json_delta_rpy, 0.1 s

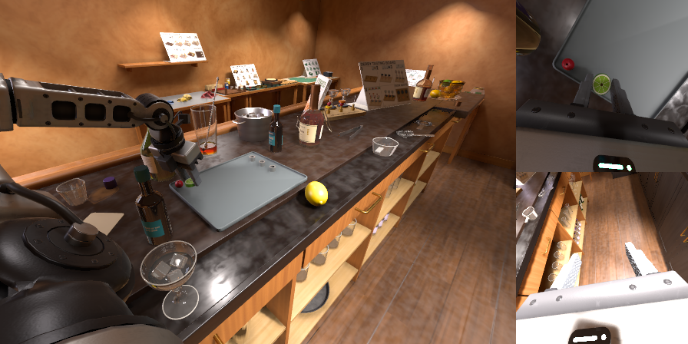R 530 -232 247, 84 12 -53, 14 -99 0, 76. L 316 572 62, 31 13 -94, 38 -92 0, 31. Base. Head 48 30. Camera 101 68 382, 58 64 -50, 74 -67 0

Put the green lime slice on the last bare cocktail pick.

{"left": {"position": {"x": -0.8, "y": -10.6, "z": 16.9}, "rotation": {"roll": -0.1, "pitch": 0.0, "yaw": 1.1}, "grip": 0.27}}
